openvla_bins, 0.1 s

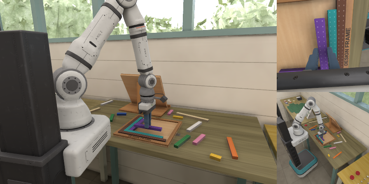R 47 164 924, 2 97 23, -42 22 -88, 19. Base. Camera 440, -2 -97 -24

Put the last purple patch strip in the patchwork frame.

128 132 129 128 129 128 0 128 128 128
